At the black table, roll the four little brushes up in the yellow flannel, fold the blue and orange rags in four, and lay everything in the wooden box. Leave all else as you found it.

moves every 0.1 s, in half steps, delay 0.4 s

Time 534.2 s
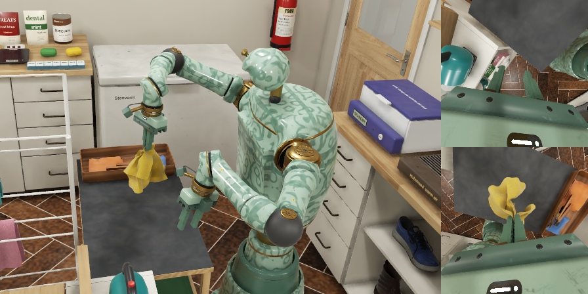C531 R457720606492600497428496569003e470671679 L493744539471595491573528562040e553698486

hold
hold
hold
hold
hold
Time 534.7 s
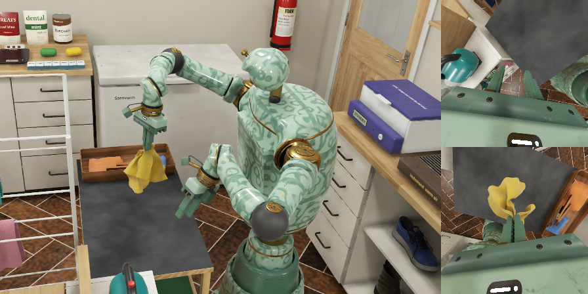C531 R457720607492600497428496569003e470671679 L490742548455588487558540571040e545697489

hold
hold
hold
hold
hold
hold
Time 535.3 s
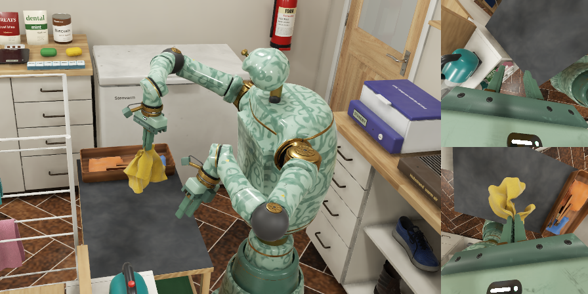C531 R457720606492600497428496569003e470671679 L490742548455588487558540571040e545697489

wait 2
L490498507502496504500
L478496517503492510500
L471494524504490512500
L464492526502488514500
L462492529503488517500
L465492532504488518500
L470492532504488518500
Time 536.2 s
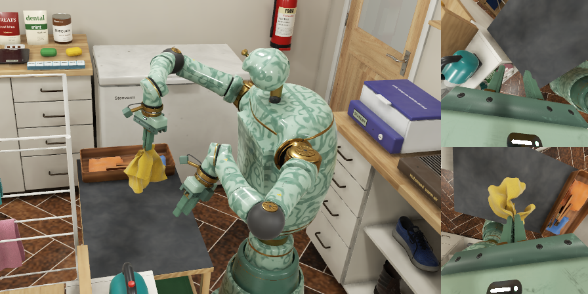C531 R457720606492600497428496569003e470671679 L486741550451586486552542574040e540697491

L474492533504490518500
L478492534503490520500
L483492534503490520500
L484490536505490521500
L486490537505490521500
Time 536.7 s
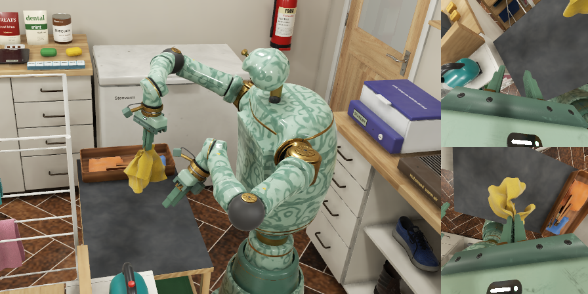C531 R457720606492600497428496569003e470671679 L477739558441579483538546580040e531696497

L488492538505490523500
L486492537505492523500
L487492535505492521500
L488490533503492520500
L490492535504494518500
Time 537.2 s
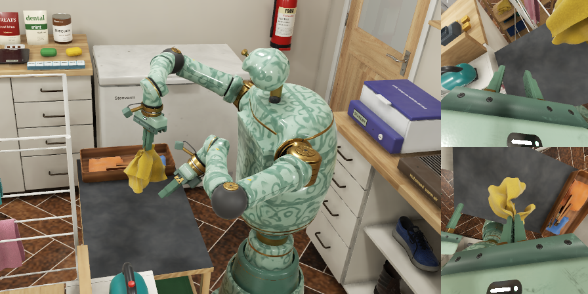C531 R457720606492600497428496569003e470671679 L472737568427565479519548586040e518695508

L491494533506494516500
L492492529504496515500
L493492527504496512500
L495494528504496512500
L495494528502498511500
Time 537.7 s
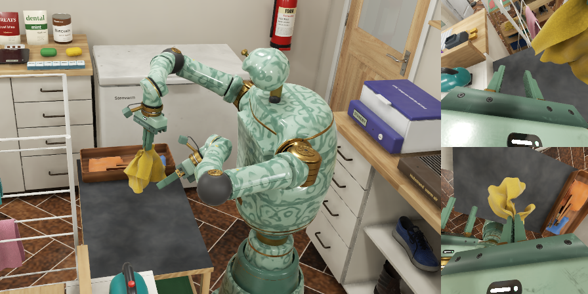C531 R457720606492600497428496569003e470671679 L469735577419554477506547588040e511694517

L494494525503498510500
L495494524503498510500
L496496519503498507500
L498496513501498506500
L500498507
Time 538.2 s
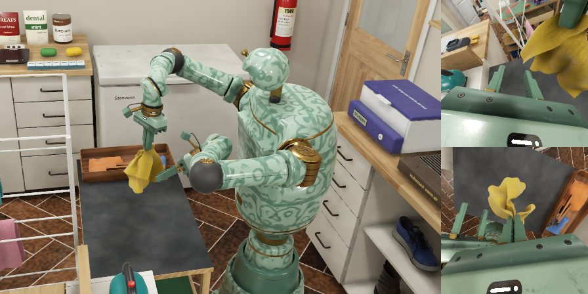C531 R457720607492600497428496569003e470671679 L467734584414545476498544590040e505692527

L500498503
hold
hold
L496500499
L488502499
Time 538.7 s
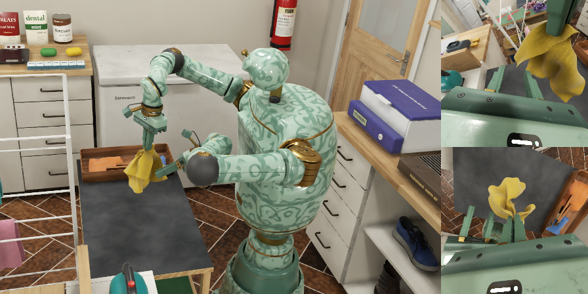C531 R457720606492600497428496569003e470671679 L466733588412540475494543590040e502691534

L482504497
L481506496500500503500e503524490
L480504498e502524487
L480504498499502502500
L477506498499502502500
L477506498
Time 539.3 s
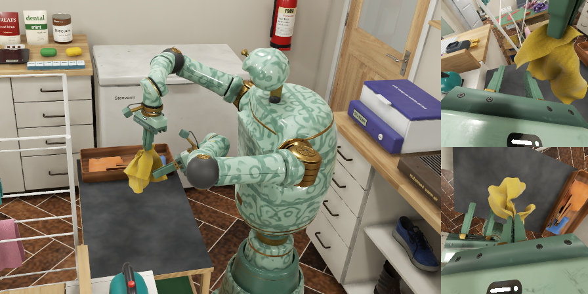C531 R457720606492600497428496569003e470671679 L464734587412541475494543590040e503693532

L480506498500500503500
L482504497
L487504498499500502500
L491502499
hold
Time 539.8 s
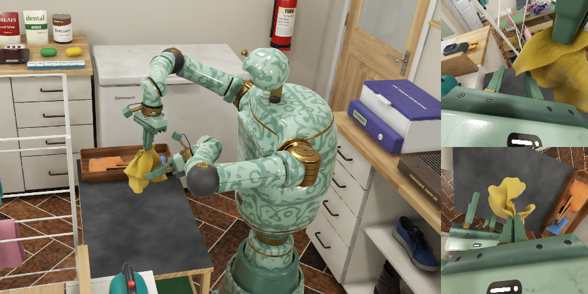C531 R457720606492600497428496569003e470671679 L457735587411539475494543590040e503697530

L499498502
hold
hold
L501496498500500500460
L501494498
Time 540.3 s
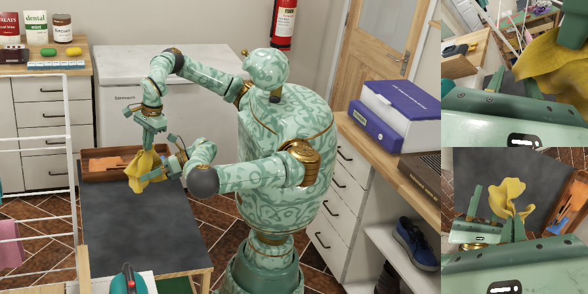C531 R457720606492600497428496569003e470671679 L454736586411538475493543590040e503698530

L501494498
L500494500
hold
hold
L501498498
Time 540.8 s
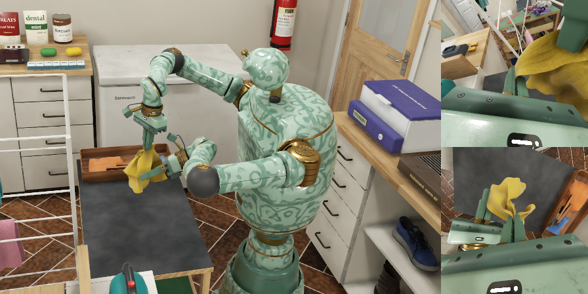C531 R457720606492600497428496569003e470671679 L454735586411538475493543590002e503698530

hold
hold
hold
hold
R499496504500498500539 L502494494496502495500
R499494509 L502486487494504491500
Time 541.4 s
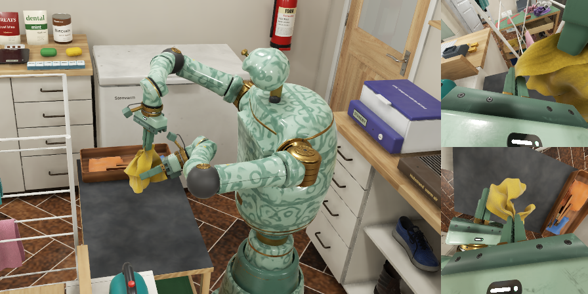C531 R457720606492600497428496569003e470671679 L454735586411538475493543590002e503698529

R499492512499496502500 L502480480492506487500
R500492514500494503500 L503478478490506483500
R500494517500492503500 L502476477488508482500
R499496519500492503500 L502474477488508482500
R498500520500490503500 L502472480488510482500
R498502520500488503500 L501472481488510482500
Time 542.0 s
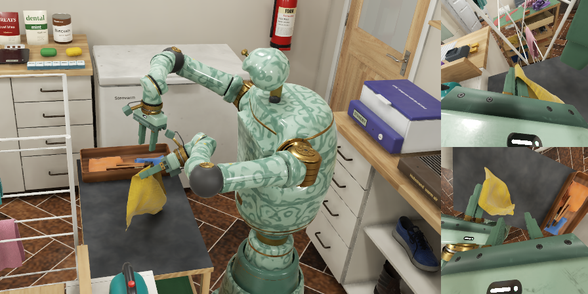C531 R456719608491600497426496568042e470671681 L454732582413543476499548588002e505694526

R497506525502484504500 L501470481487510484500
R496510529502482504500 L501468481487510484500
R496514529502480504500 L503466482488512482500
R496516529502480504500 L503466482488514482500
R496518529502478504500 L502468484488514482500
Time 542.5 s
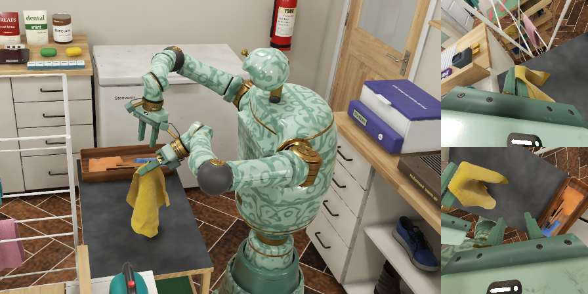C531 R455719614489599496419493559042e470672687 L454724576420556478517557581002e511686518

R497518528501478506500 L499468484488514482500
R499518526502478504500 L500468486488514482500
R500518524504480505500 L502470487490514483500
R500520520504480505500 L503472490489514485500
R503520517503480502500 L501474491489514485500
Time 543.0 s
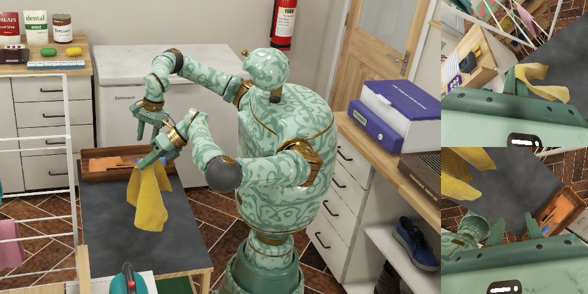C531 R454724621486599495411489543042e469677694 L454717572427566480534560572002e515681514

R501524516503478502500 L500474493490516483500
R501526516503478502500 L501474491490516480500
R502526514505478503500 L501474491490518483500
R504526515505480503500 L500474493492518484500
R504524512502482504500 L502478494492516484500
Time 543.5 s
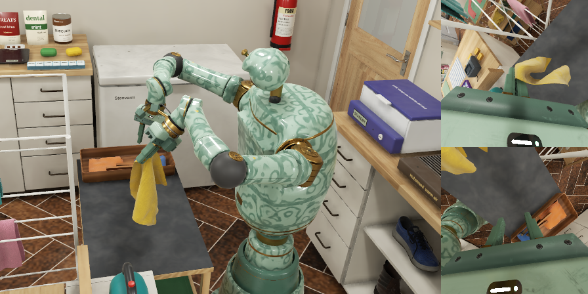C531 R454729627483598495404485525042e470683701 L455709569436574482553560560002e518677513

R502522511502482504500 L502480494493514485500
R503518510502486501500e500528510 L501484496495512489500
R503514507502490501500e501518506 L502488497496508492500
R502508504502494501500e500510503
L503496500
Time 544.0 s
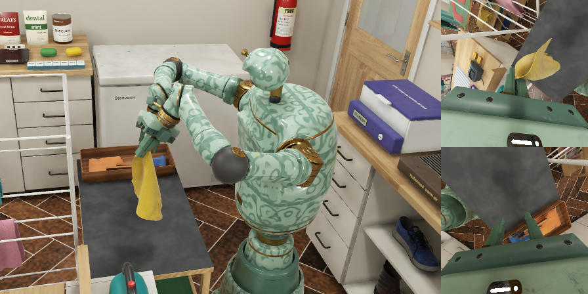C531 R454736631481598494402481506042e470690705 L455703567446583485571555545002e519673513

hold
hold
L500500500
L500500500500502500500
hold
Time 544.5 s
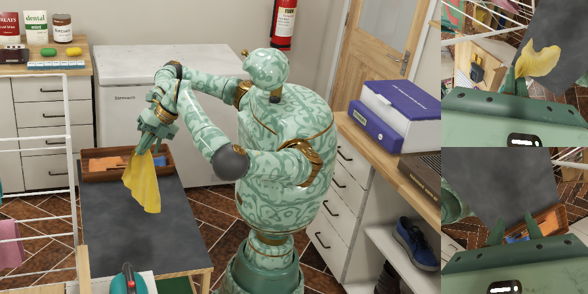C531 R455739632480598494402480499042e470694707 L455701566449585485575552540002e519672514

hold
L502498501
hold
hold
hold
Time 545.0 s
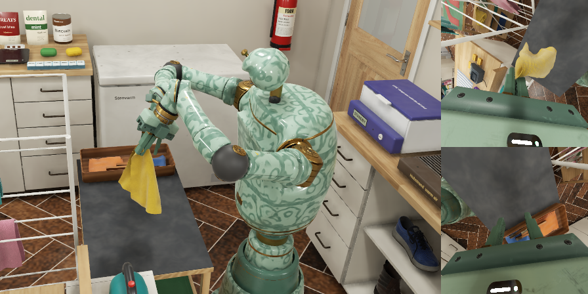C531 R455739632480598494402480499042e470694707 L455701566449585486576552540002e519672514

hold
hold
hold
hold
hold
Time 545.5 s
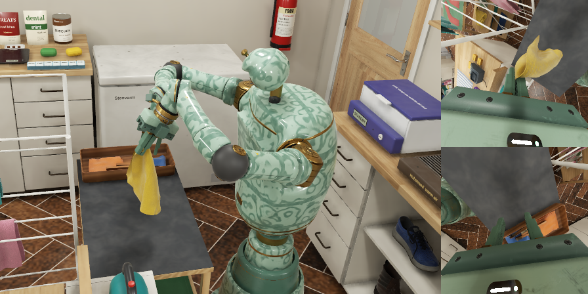C531 R455739632480598494402480499042e470694707 L455701566449585486576552540002e519672514

hold
hold
hold
hold
hold
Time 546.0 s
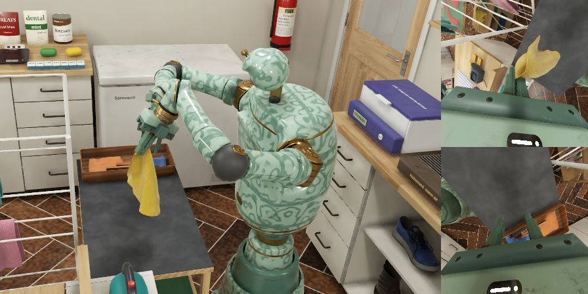C531 R455739632480598494402480499042e470694707 L455701566449585486576552540002e519672514

hold
hold
hold
hold
R498498489495496497500
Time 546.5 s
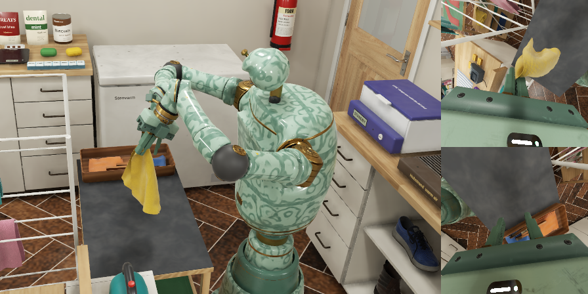C531 R455739632480598494402480499042e470694707 L455701566449585486576552540002e519672514

R493494478490492493500
R489492470486490492500
R488492465481490492500
R488492462480488490500
R487490459478486489500
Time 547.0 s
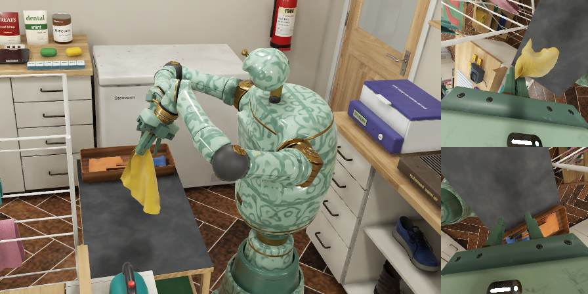C531 R454739630482598491402482497042e470694706 L455701566449585486576552540002e519672514

R486490458478486489500
R484490457477488491500
R486490458475488490500
R487490459475488490500
R486488461475490490500
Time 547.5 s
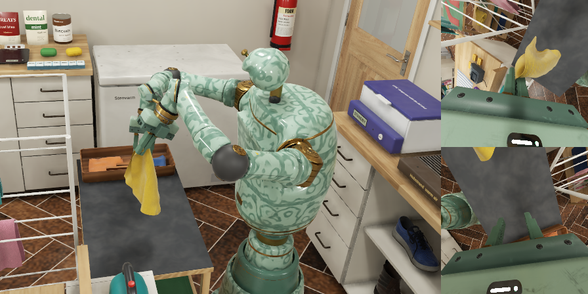C531 R451737620493596473401490489042e469700704 L455701566449585486576552540002e519672514

R483488461473490490500
R482486463471490489500
R482486463469492488500
R483486461469494488500
R484486464471494489500
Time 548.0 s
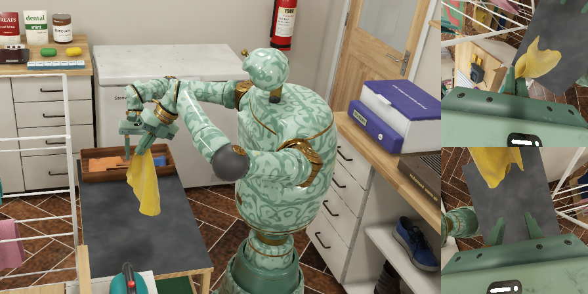C531 R446733608508586450402496478042e468708699 L455701566449585486576552540002e519672514

R487488466474496491500
R489492467479498492500
R492494470480500493500
R494496471482500494500
R495498472485500497500
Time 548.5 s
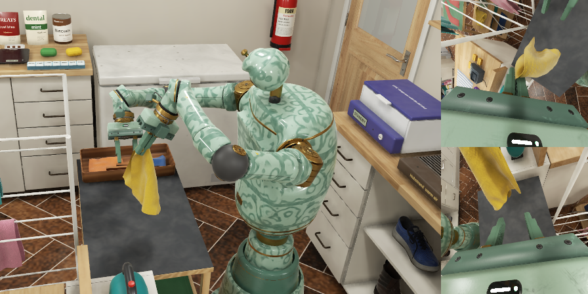C531 R441730599520569430404500473042e468716694 L455701566449585486576552540002e519672514

R497498473487500498500
R498498479490500497500
R499498484491500499500
hold
R501498498
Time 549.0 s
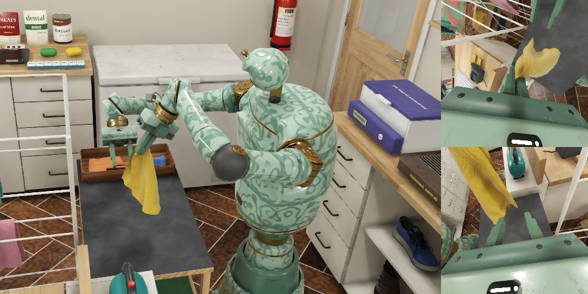C531 R439729591523556421404500472042e468721688 L455701566449585486576552540002e519672514

hold
hold
hold
hold
hold
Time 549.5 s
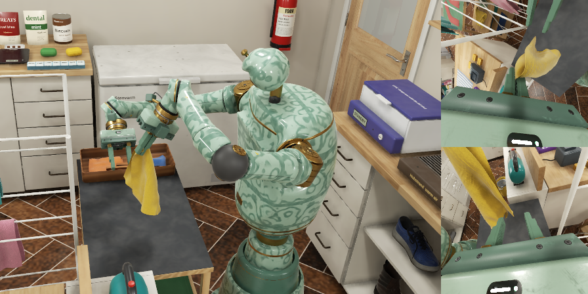C531 R439729589524553419404500472042e468723687 L455701566449585486576552540002e519672514

hold
R505502496
R512504494
R514506490
R514506490
R512508486
R510510485
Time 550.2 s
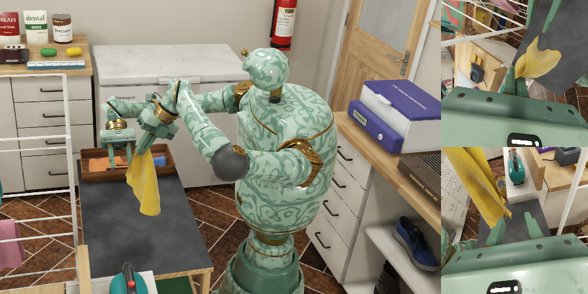C531 R439729588524553419404500472042e468723687 L455701566449585486576552540002e519672514

R510510483
R510510480
R510512480
R508512481
R509510484
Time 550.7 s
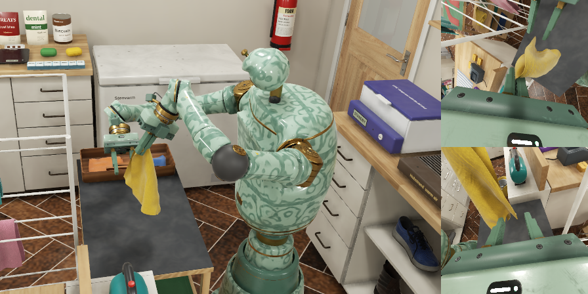C531 R442732585524553419404500472042e469725685 L455701566449585486576552540002e519672514

R506506487
hold
R501500498
hold
hold
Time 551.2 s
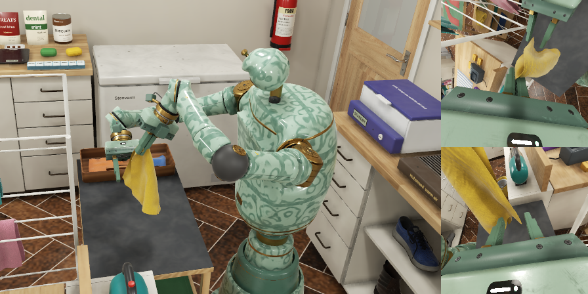C531 R444735580524553419404500472042e469727682 L455701566449585486576552540002e519672514

hold
R502498501
hold
hold
hold
hold
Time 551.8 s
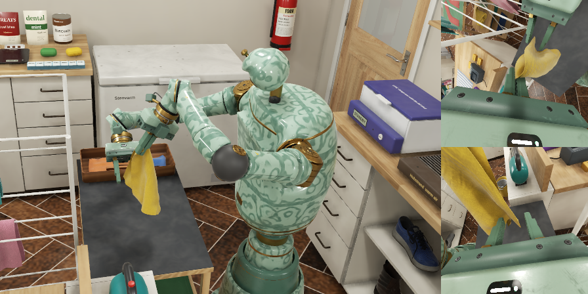C531 R444735579524553419404500472042e469727682 L455701566449585486576552540002e519672514

hold
R500498500500500500460
R500498500500500500460
R503500500500500500466
hold
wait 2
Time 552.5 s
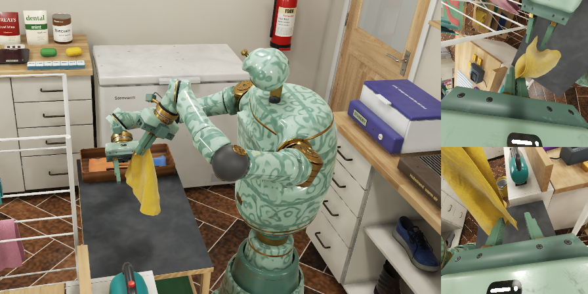C531 R444735579524553419404500472019e469727682 L455701566449585486576552540002e519672514

hold
R500498500
hold
hold
R502498501
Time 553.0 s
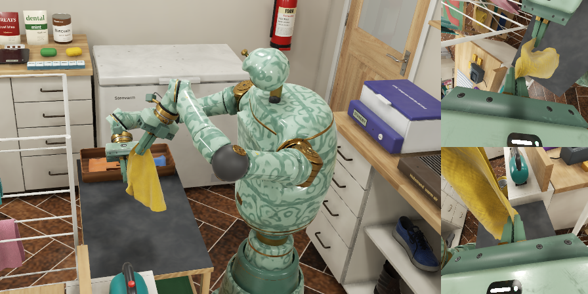C531 R444735579524553419404500472002e469727682 L455701566449585486576552540002e519672514

hold
hold
hold
hold
hold
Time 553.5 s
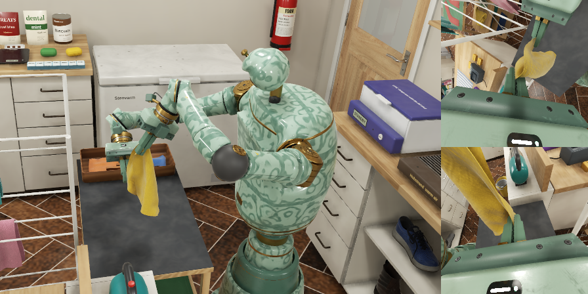C531 R444735579524553419404500472002e469727682 L455701566449585486576552540002e519672514

hold
hold
hold
hold
hold
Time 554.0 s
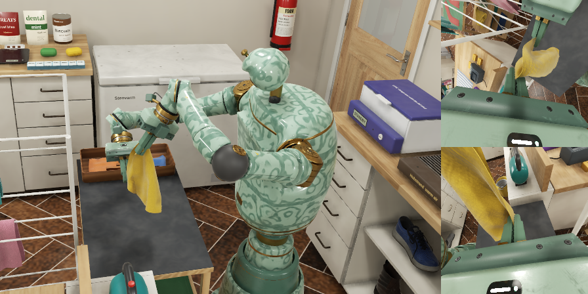C531 R444735579524553419404500472002e469727682 L455701566449585486576552540002e519672514

hold
hold
hold
hold
hold
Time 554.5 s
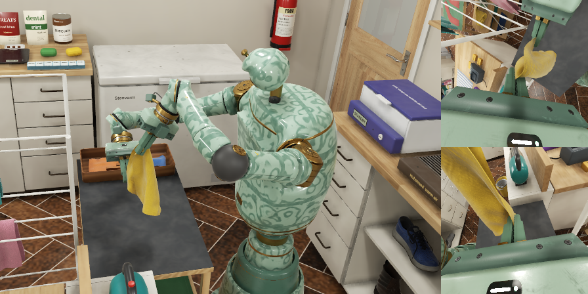C531 R444735579524553419404500472002e469727682 L455701566449585486576552540002e519672514

hold
hold
hold
hold
hold
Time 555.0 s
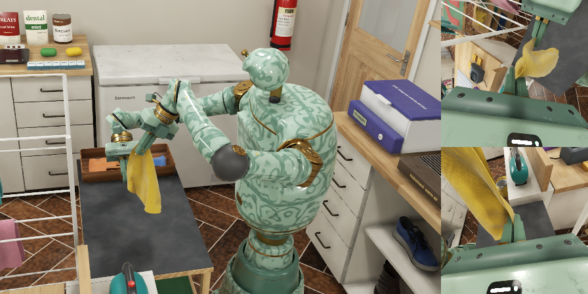C531 R444735579524553419404500472002e469727682 L455701566449585486576552540002e519672514

hold
hold
hold
hold
hold
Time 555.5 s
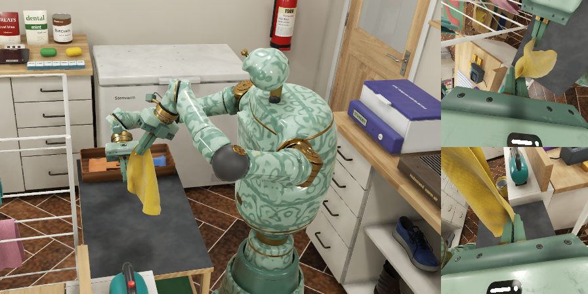C531 R444735579524553419404500472002e469727682 L455701566449585486576552540002e519672514

hold
R502496511504500501500 L504502498500500497500
R504494522510500503500 L507506497500502493500
R505490531517500504500 L510506497501502491500
R504488535518500506500 L511508498501502491500
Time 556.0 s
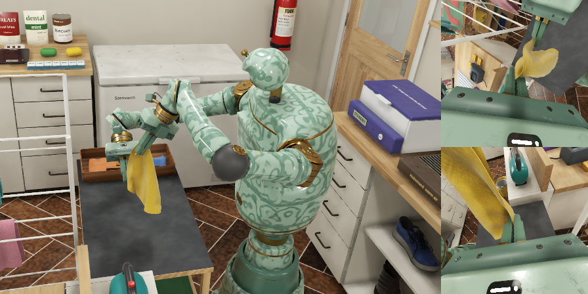C531 R444735579524553419404500472002e469727682 L455701566449585486576552540002e519672514

R504488540518500506500 L511510495501504488500
R505488541521500505500 L512512496502504487500
R506488543523500506500 L512510496502504487500
R506484543523500506500 L512510496501504488500
R509484543523498506500 L514512498501504488500
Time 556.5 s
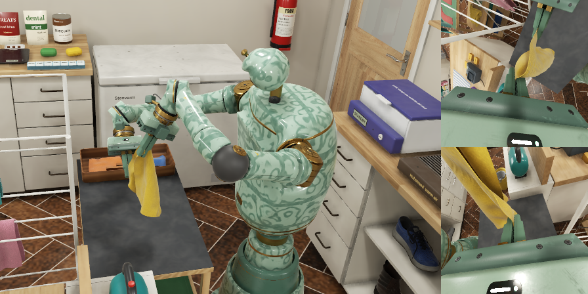C531 R445734585522562424404500472002e468722686 L456702566454588487579548539002e519672514

R510486541523498506500 L514514498502504487500
R511486537523500506500 L514512498502504487500
R513488534521500505500 L517512500501504488500
R517486532521500505500 L519512501501504491500
R518486530520500507500 L520512502501504491500
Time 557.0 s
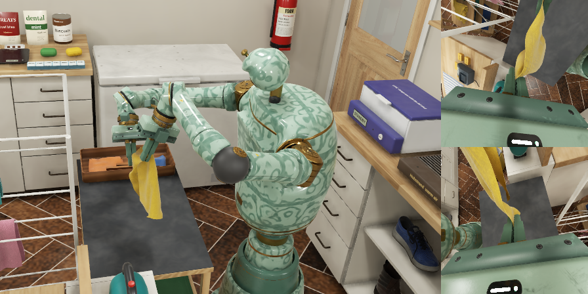C531 R446730596518576438404500472002e466712691 L459706565464593490585537537002e519673513

R522486528520500507500 L522514503503504490500
R524486529520500507500 L525514503501504488500
R527484531521500508500 L528516505501506488500
R528484530521500508500 L530514506501506491500
R530486526520500507500 L533516506501504491500
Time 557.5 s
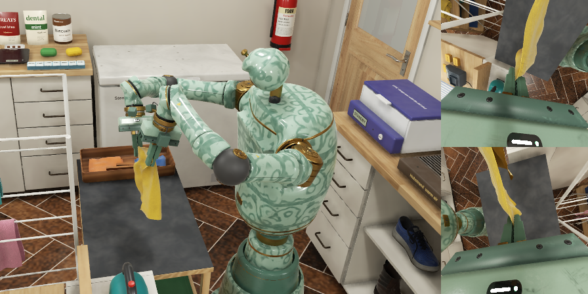C531 R450727606513588454404500473002e466702695 L464709565473596493590528534002e520674512

R531488525518500506500 L533516506501504491500
R531488525517500507500 L531514508501504491500
R530490524515500506500 L530514506501504491500
R529492518514500505500 L530512506503502492500
R528494515512500504500 L530512506502500494500
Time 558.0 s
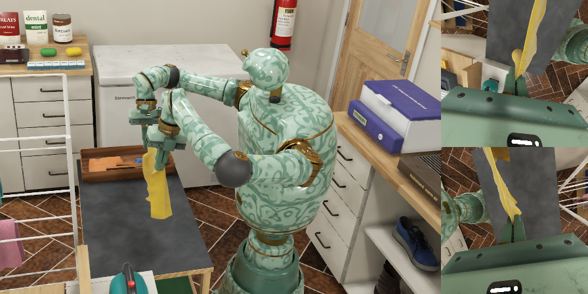C531 R457723613506596471404498473002e467692696 L471714566481598495593519530002e521675510

R528498513510500503500 L527512507502500494500
R526500511510500503500 L526512509502502494500
R527502510509500501500 L527510507502500494500
R527504510509500501500 L527510507502500494500
R527504510508500503500 L527510507
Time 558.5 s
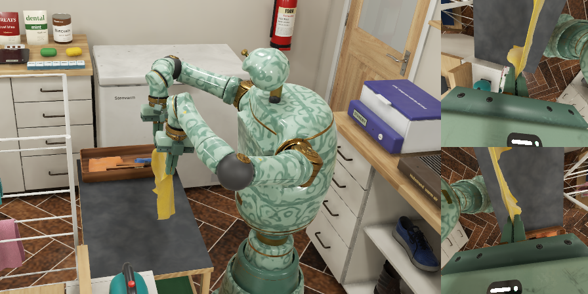C531 R466721619501599485404497473002e469683697 L479718568488599497595512528002e522675509

R527506510508500503500 L527510507501500496500
R526506509506500502500 L527510507501500496500
R523506509504500501500 L524510507501500496500
R521506508504500501500 L523508506501500496500
R518504506504500501500 L518506506502500497500
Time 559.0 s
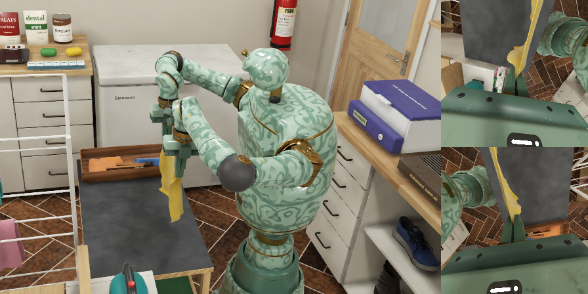C531 R472722621499600493404497473002e469680696 L485721570492600498596508528002e523676508

R517502504504500501500 L517506504502500497500
R512502504 L512504504
hold
hold
L503500500
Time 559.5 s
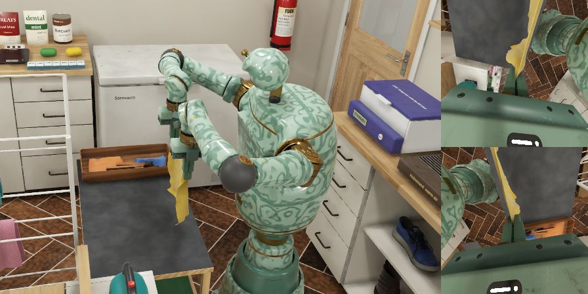C531 R478724623498600498404497472002e470677695 L491724571496600499596504528002e524676507

hold
hold
hold
hold
hold
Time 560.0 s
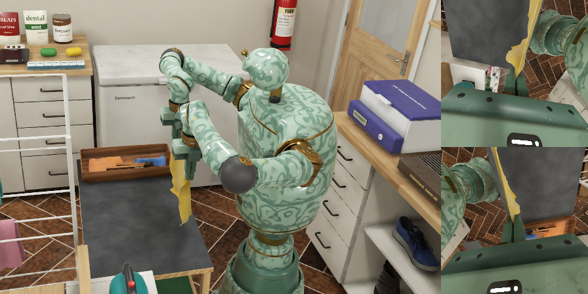C531 R479724624497600499404497473002e470677695 L493724572497600499596503528002e524676507

hold
hold
hold
hold
hold
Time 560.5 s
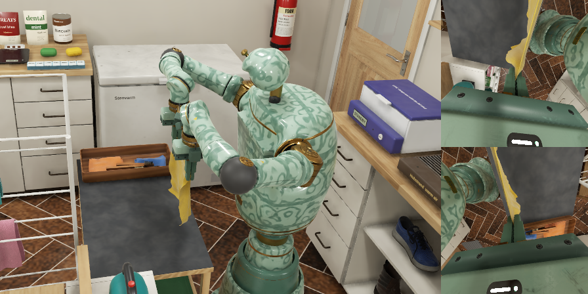C531 R479724624497600499404497473002e470677695 L493724572497600499596503528002e524676507

hold
hold
hold
R493498500500500503500 L491498499497500500500
R483498496 L482498494496500502500
